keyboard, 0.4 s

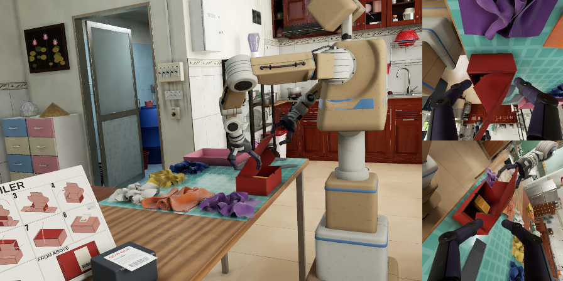R 291 292 1720, -59 49 -64, -67 -74 4, 33, tips 0 -25 146, 0 25 147. L 120 355 1476, 23 85 48, -91 1 43, 79, tips 0 48 146, 0 -47 147. Base. Camera 1287, -1 16 99, 100 7 0

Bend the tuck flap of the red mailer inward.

R> a8 r21 w1 k17 e7 l7 L> d1 w2 e1 x1
